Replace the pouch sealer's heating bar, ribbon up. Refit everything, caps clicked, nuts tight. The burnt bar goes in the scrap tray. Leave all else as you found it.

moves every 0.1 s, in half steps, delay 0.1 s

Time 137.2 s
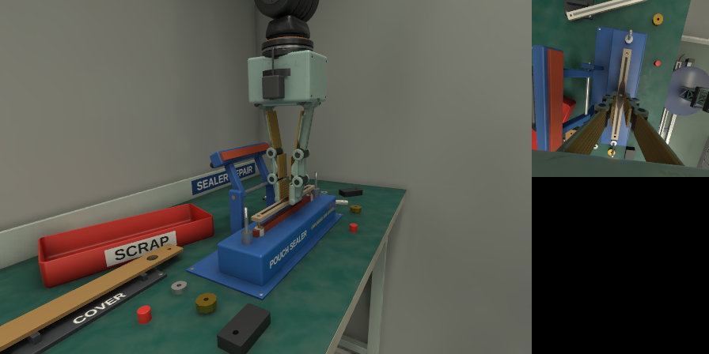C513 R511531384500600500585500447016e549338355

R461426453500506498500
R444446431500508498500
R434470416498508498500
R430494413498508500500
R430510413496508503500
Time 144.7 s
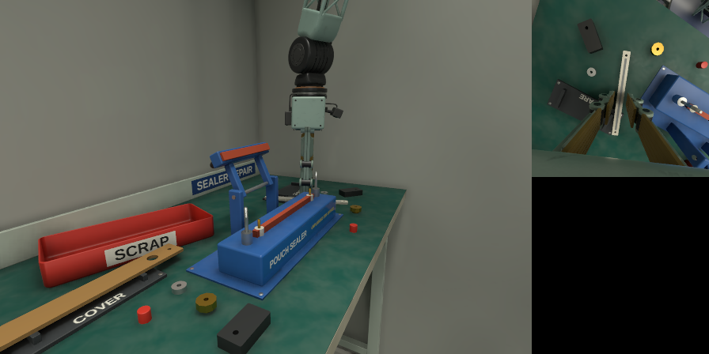C513 R528547443497600501482501402031e563359396

hold
R500510500
R498520500
R498524500
R500518500
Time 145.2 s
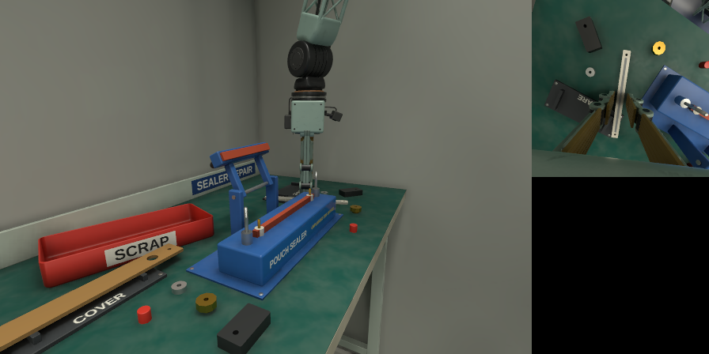C513 R528550443498600501482500402031e562361397

R500510500
hold
hold
R500498500500500500469
hold
R500500500
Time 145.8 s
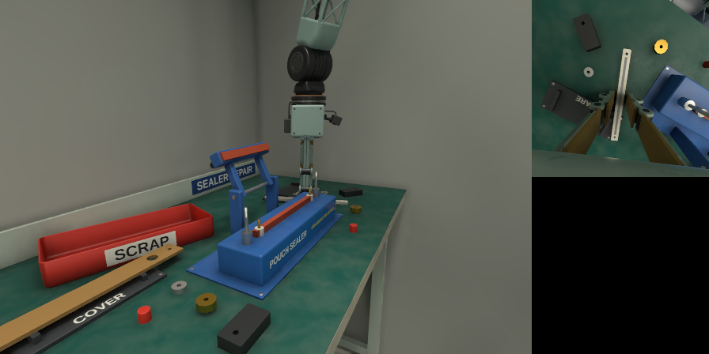C513 R528552443498600501482501402031e561363398

hold
hold
hold
hold
hold
R500480500
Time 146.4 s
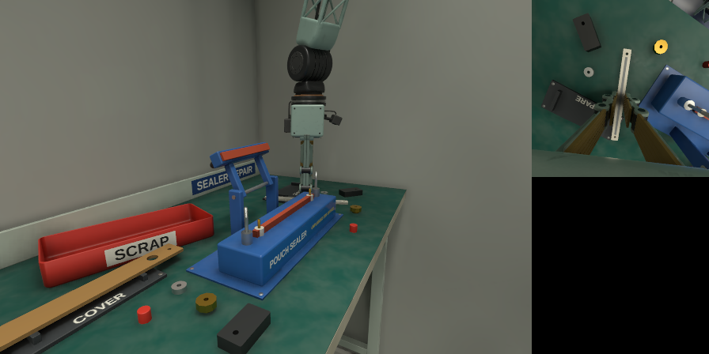C513 R528552443498600501482501402016e561363398

R500456500
R503424494500498500500
R506406487500494500500
R513398476500490498500
R521404463500484498500
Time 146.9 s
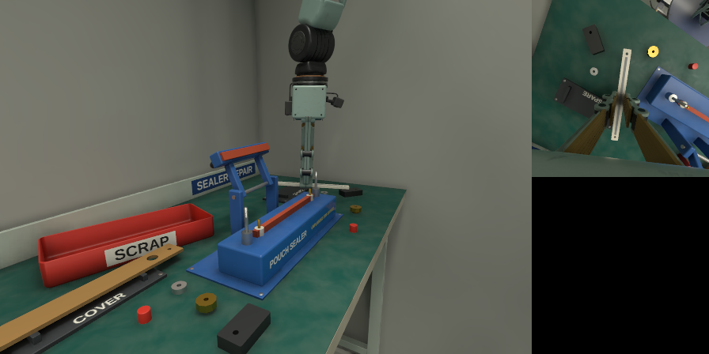C513 R528538441497600502484501401016e566352390

R531420445498476498500
R541438428498468498500
R543462415498462498500
R542482405497456496500
R529492399497450496500
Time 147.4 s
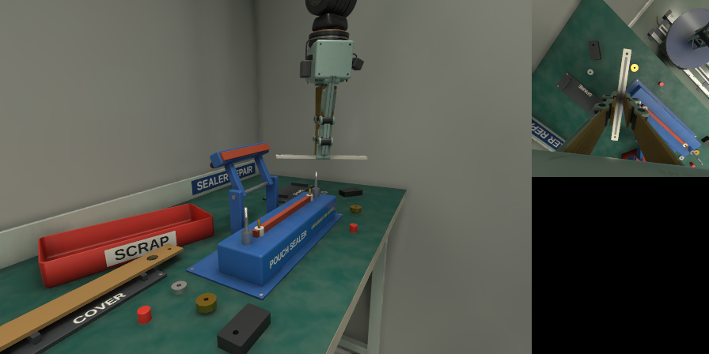C513 R537519426497600503509503400016e576333374

R510494396497446496500
R480494402497446494500
R453496409495446495500
R427498423495448495500
R414500435496452499500
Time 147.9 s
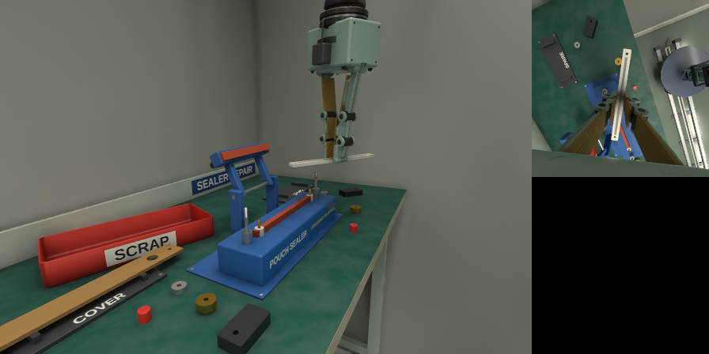C513 R536517400499600503554503416016e573326359

R408510444496456501500
R410526450496460501500
R428550459496468501500
R448566471496478503500
R472562484497488505500
